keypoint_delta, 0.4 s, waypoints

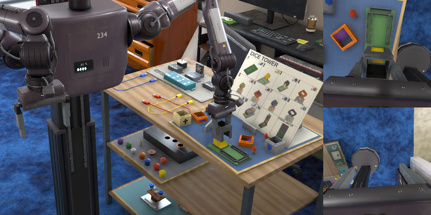R -297 650 1082, 0 100 0, -85 0 -53, 110. L 261 968 1617, 6 100 -8, -80 0 -61, 57. Base. Camera 1861, 1 48 88, 100 -2 0

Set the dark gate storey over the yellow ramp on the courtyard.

R500500500500500500500500500 L499520502504499502497499497 B500500499
